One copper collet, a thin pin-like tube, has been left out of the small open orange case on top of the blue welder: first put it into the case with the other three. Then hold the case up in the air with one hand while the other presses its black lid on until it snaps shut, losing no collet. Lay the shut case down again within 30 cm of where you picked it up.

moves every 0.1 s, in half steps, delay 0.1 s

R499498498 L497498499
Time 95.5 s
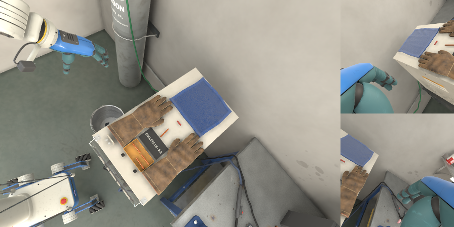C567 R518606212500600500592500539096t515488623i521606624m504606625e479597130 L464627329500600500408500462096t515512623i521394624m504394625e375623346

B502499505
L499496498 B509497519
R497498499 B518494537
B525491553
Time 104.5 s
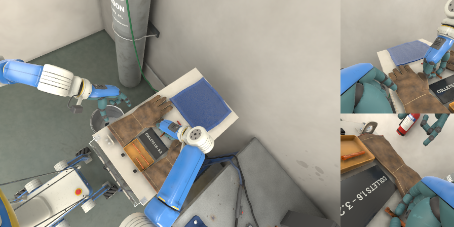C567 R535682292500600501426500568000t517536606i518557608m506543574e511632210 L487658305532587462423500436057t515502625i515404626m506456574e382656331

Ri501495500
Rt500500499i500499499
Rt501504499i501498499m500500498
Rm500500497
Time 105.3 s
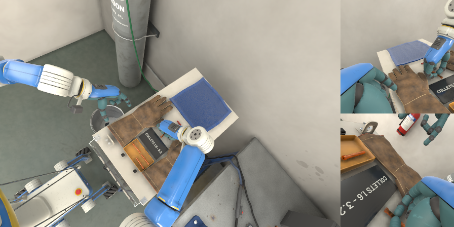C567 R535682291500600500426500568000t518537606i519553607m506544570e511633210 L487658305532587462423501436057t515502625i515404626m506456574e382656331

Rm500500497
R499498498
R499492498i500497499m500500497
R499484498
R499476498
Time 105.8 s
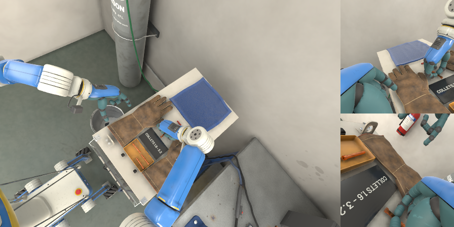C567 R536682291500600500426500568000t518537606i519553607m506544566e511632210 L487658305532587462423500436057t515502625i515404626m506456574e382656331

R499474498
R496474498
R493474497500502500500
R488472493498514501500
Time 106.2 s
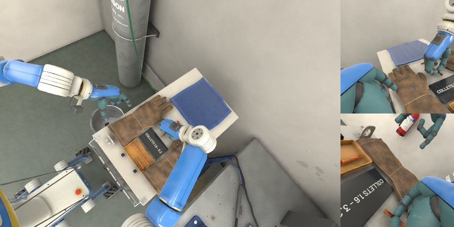C567 R536678291500600500426500568000t518537606i519553608m507544565e512631209 L488658305532587462423500436057t515502625i515404626m506456574e382656331

R484470489498530501500
R478472484497540499500
R471474481497542499500
R467476478496542500500
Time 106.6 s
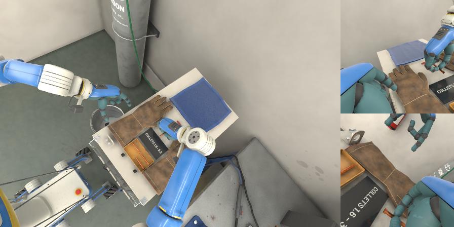C567 R533673289500600498441501581000t518537606i519553608m507544565e514633198 L488658305532587462423500436057t515502625i515404626m506456574e382656331

R467480478497544502500e509500440
R467484478497544502500
R467488478498544501500
R464486478498542501500i501496498m500501499
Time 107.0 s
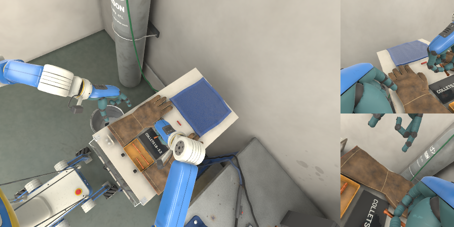C567 R527670285499600496466503594000t518537606i519553608m507544565e515633187 L487658305532587462423500436057t515502625i515404626m506456574e382656331

R464488478497542499500
R464490478496542500500
R464492478496544500500
R464492478497544502500
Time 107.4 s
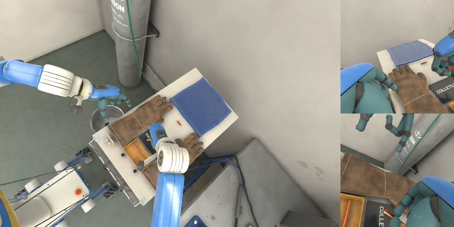C567 R521668282498600495489505599000t518537606i519553608m506545564e515632180 L488658305532587462423500436057t515502625i515404626m506456574e382656331

R466494477497544502500
R464496478497542502500
R466496477496542500500
R464496478497542499500
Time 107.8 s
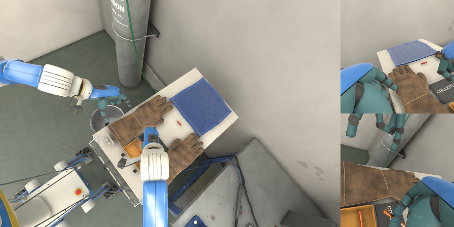C567 R514668277495600493521508597000t518537606i519553608m506545564e515632175 L488658305532587462423500436057t515502625i515404626m506456574e382656331

R464498478497544499500
R464500478496544500500
R464500478496544500500
R465502479496544500500
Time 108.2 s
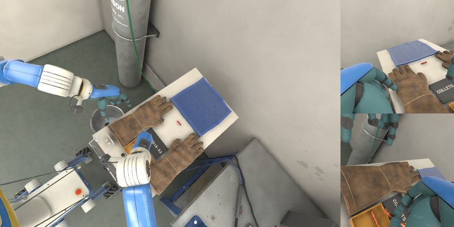C567 R508668273494600493544509589000t518537606i519553608m506545564e515633174 L488658305532587462423500436057t515502625i515404626m506456574e382656331

R469504482496544500500
R476506485496542500500
R484506489497540499500
R491504494497526499500
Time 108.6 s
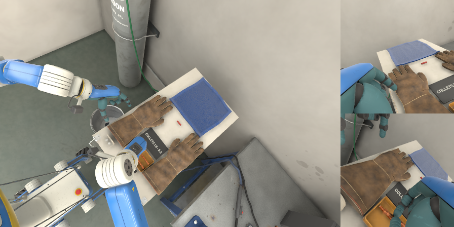C567 R502669269491599492570512570000t518537606i519553608m506545564e514636178 L487658305532587462423500436057t515502625i515404626m506456574e382656331

hold
hold
R499496498500500500500
hold
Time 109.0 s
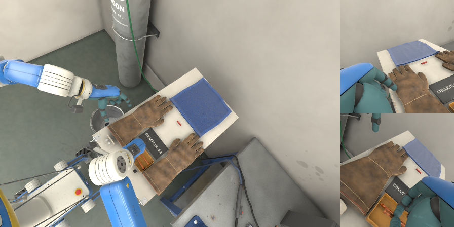C567 R502670269490599492576513564000t518537606i519553608m506545564e514637179 L488658305532587462423500436057t515502625i515404626m506456574e382656331

R500508500
R502526503
R504542502
R504546502
R500536500
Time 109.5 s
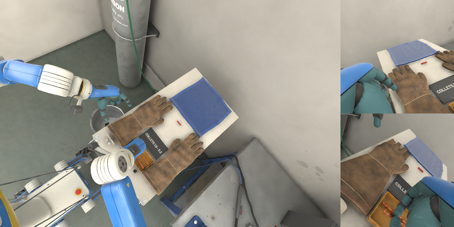C567 R503674270490599492576513564000t518537606i519553608m506545564e513639179 L487658305532587462423500436057t515502625i515404626m506456574e382656331

hold
Rt500501500i500498499
Rt500500499i500499500
Rt500498500i500502500
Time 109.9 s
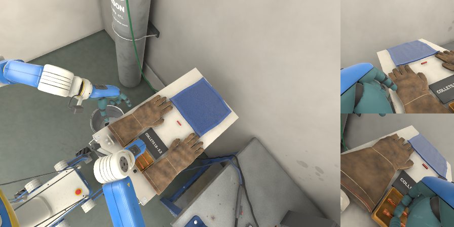C567 R503679270490599492576513564000t518536606i519553608m506545564e512641178 L488658305532587462423500436057t515502625i515404626m506456574e382656331

Rt500496500i500505500
Rt500495501
Rt500498500i499506500m500499503
Rm500499506
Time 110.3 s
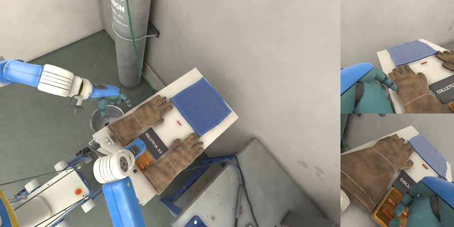C567 R503679270490599492576513564003t518533606i519557608m506545564e512641178 L488658305532587462423500436057t515502625i515404626m506456574e382656331

Rt500501500m500500506
Rm500500506
Rm500500504
hold
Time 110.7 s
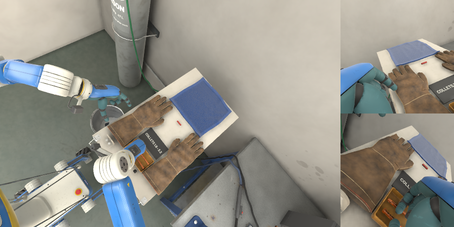C567 R503679270490599492576513564004t517533606i518561608m507544572e512641178 L487658305532587462423500436057t515502625i515404626m506456574e382656331

Rm500500502
hold
R499494498
R499476498
R501454497503500501500t500494500i499506500
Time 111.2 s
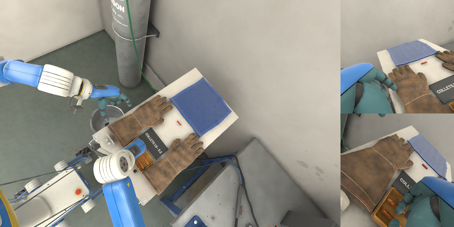C567 R503678270490599492576513564004t517533606i518561608m507543574e512641178 L488658305532587462423500436057t515502625i515404626m506456574e382656331

R516436487513502506500t499487501i498514500
R537432472524502511500i498512500 L500498496t500501500i500499500
R563436454530502517500t499492500 L510502475504500502500
R582444443534502519500 L524508449505500504500
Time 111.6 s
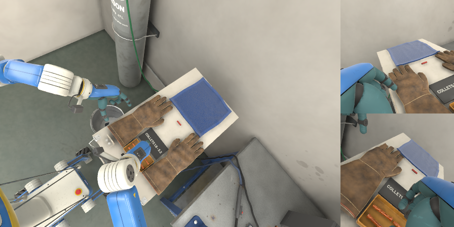C567 R507667267486599502576510564022t517521607i516573608m507543574e513637172 L488658305532587462423500436058t515503625i515403625m506456574e382656331

R596454436534504519500e474464379 L538516423506500506500
R600462433534504519500 L549520409508500505500
R595468437534502519500 L554524399508498505500
R586474442534502519500 L554526396508498505500
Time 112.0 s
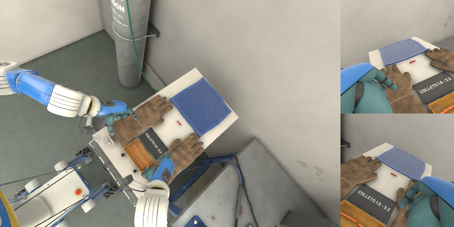C567 R527658255472593526576505565024t516519607i516574608m507543574e507630146 L496662288529589466423501436058t515503625i515403625m506456574e397657324

R571480452532502517500 L552524400508500505500e585496448
R553486464531502515500 L547522410508500505500e575492450
R532492479521502510500 L538518426508500505500e563490454
L525512443505500504500e549492461
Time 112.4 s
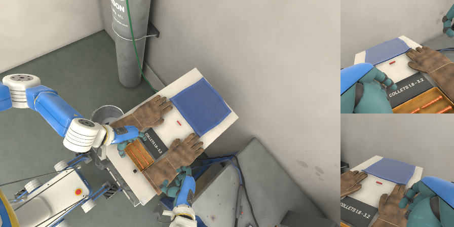C567 R538656248464583542577500564024t516519607i516574608m507543574e502630138 L505667272526592470423501436058t515503625i515403625m506456574e409657317

L513504468
R493496504500500500500
hold
L497498502500500500500
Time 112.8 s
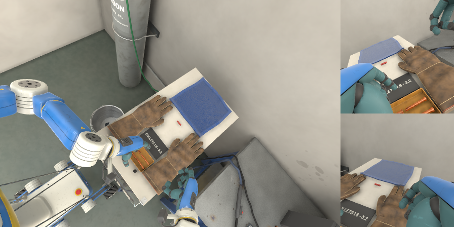C567 R539655248463582544577500564024t516519607i516574608m507543574e501632138 L508668266525593472423501436058t515503625i515403625m506456574e415656312

L496498500
hold
L497496499
R496498500
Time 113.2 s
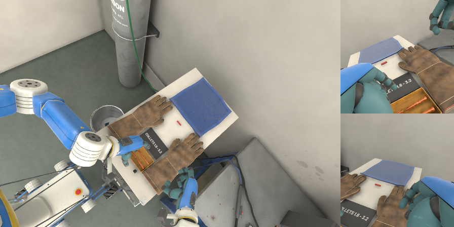C567 R539655248463582544577500564024t516519607i516574608m507543574e501632137 L508668266525593472423501436058t515503625i515403625m506456574e415656312

hold
hold
R496496500t500500501i500501502
Rt501496508i499507510
Rt501486516i498519516
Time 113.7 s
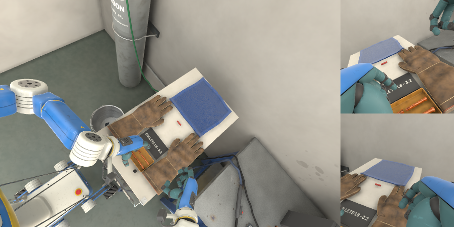C567 R538656248463582544577500564027t517518609i516577612m507543574e501632137 L508668267525593472423501436058t515503625i515403625m506456574e415656312

Rt498475515i499524513
Rt499475507i501518505
Rt499483501
Ri501505499
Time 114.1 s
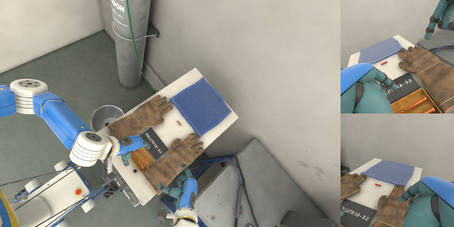C567 R538656248463582544577500564064t516493624i515601625m507543574e501632137 L508668266525593472423501436058t515503625i515403625m506456574e415656312

Rt499497499i500504499
hold
hold
hold
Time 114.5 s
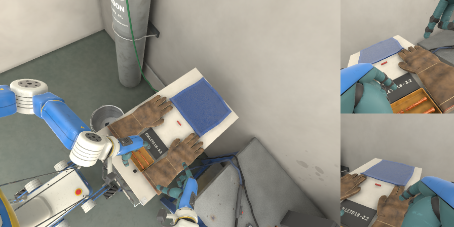C567 R538656248463582544577500564071t515488623i515605624m507543574e501632137 L508668266525593472423501436058t515503625i515403625m506456574e415656312

L496512500
L497528502
L497536502
L497530502
L496520500
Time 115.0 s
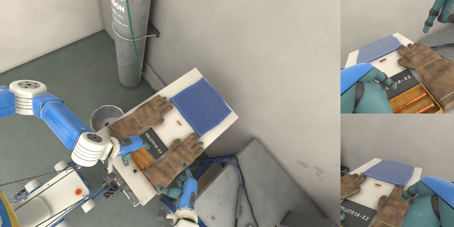C567 R538656248463582544577500564072t515488623i515606624m507543574e501632137 L508673267525593472423501436058t515503625i515403625m506456574e413658311

hold
hold
Lt500496500i500505500
hold
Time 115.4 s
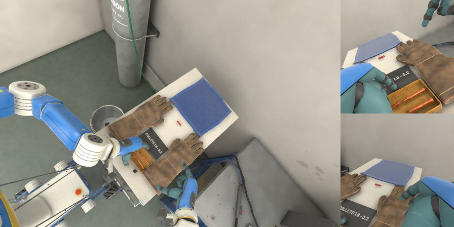C567 R538655248463582544577500564072t515488623i515606624m507543574e501632137 L508676267525593472423501436058t515503625i515403626m506456574e412659311

Li500504500
Lt500497500i500504500
Lt500497500
Lt500499500i500499500
